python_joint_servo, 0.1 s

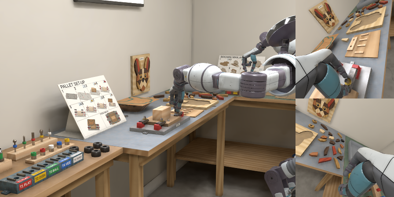R joints -28 98 90 135 82 -84 53, 568 -333 224, -1 0 -100, 100 -1 -1, 14, tips 22 34 153, 23 82 155, 8 55 93. L joints 121 103 -83 115 103 -56 -19, 557 554 75, 1 1 -100, -88 47 -1, 9, tips 18 -38 150, 26 -81 157, 9 -54 91. Torso joints 285. Base. Camera -804 2356 555, 65 -74 -18, -75 -66 -1
right.servo_j([-0.482, 1.703, 1.566, 2.352, 1.424, -1.461, 0.928])
right.gripper.move(0.014)
right.move_thumb(0.022, 0.034, 0.153)
right.move_index(0.023, 0.082, 0.155)
right.move_middle(0.008, 0.055, 0.093)
left.servo_j([2.114, 1.800, -1.449, 2.014, 1.799, -0.973, -0.340])
left.gripper.move(0.009)
left.move_thumb(0.018, -0.038, 0.150)
left.move_index(0.026, -0.081, 0.157)
left.move_middle(0.009, -0.054, 0.091)
torso.move(0.285)
base.move(0.000, 0.000, 0.000)

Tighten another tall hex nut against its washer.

right.move_index(0.023, 0.082, 0.154)
right.move_middle(0.008, 0.055, 0.092)
left.servo_j([2.117, 1.798, -1.438, 2.012, 1.803, -0.987, -0.336])
left.gripper.move(0.013)
left.move_thumb(0.021, -0.035, 0.152)
left.move_index(0.024, -0.081, 0.156)
left.move_middle(0.009, -0.055, 0.093)
